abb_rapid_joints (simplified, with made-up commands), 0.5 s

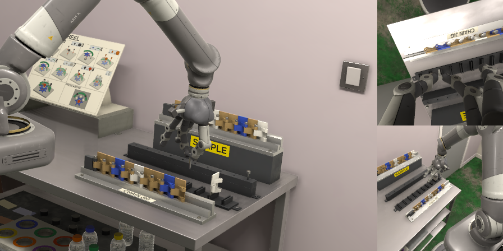R joints 24 34 13 103 -18 51 -111, 594 -114 163, 2 7 -100, 6 100 7, 6, tips 0 -16 175, 30 98 175, 0 14 178, -30 102 174. Torso joints 865. Base. Camera -623 -1369 775, 66 69 -29, 74 -67 8
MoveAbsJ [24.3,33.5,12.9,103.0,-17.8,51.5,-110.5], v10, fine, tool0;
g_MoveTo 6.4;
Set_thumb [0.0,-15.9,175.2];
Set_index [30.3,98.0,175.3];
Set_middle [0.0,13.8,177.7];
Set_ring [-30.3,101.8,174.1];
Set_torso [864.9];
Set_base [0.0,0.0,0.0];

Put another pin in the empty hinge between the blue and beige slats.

MoveAbsJ [27.7,27.8,13.3,114.6,-15.2,45.1,-110.2], v150, fine, tool0;
g_MoveTo 0.0;
Set_thumb [0.0,-7.5,171.6];
Set_index [30.3,98.1,175.3];
Set_middle [0.0,-1.1,171.8];
Set_ring [-30.3,108.3,169.8];
